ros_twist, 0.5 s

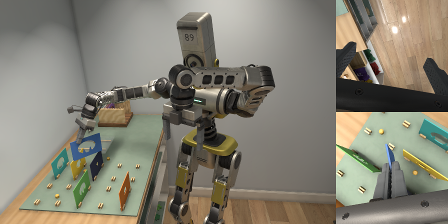R 492 -410 233, 50 -12 -86, -24 -97 0, 2. L 500 197 431, 0 0 -100, 0 100 0, 110. Base. Camera 1098 608 860, -72 -56 -41, -60 80 -4

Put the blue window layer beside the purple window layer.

right_twist: {linear: {x: -0.104, y: -0.180, z: 0.013}, angular: {x: -0.02, y: -0.02, z: -0.69}}
right_gripper: {position: 0.000}
left_twist: {linear: {x: 0.000, y: 0.000, z: 0.000}, angular: {x: 0.00, y: 0.00, z: 0.00}}
left_gripper: {position: 0.110}
cmd_vel: {linear: {x: 0.000, y: 0.000}, angular: {z: 0.000}}
